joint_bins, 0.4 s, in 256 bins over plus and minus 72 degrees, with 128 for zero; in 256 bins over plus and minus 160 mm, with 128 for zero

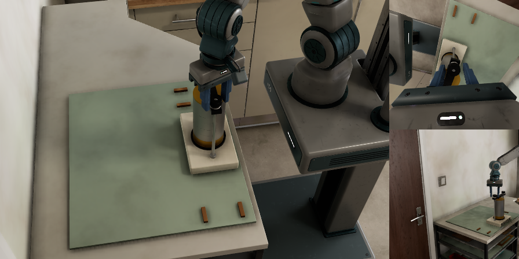R joints 59 19 95 123 -22 61 -63, 384 143 248, 0 0 -100, 94 35 0, 41. Torso joints 610. Base. Camera 580 893 1059, -13 -63 -76, -98 19 0

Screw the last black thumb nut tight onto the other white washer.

121 151 136 128 106 141 72 94 128 128 128 128
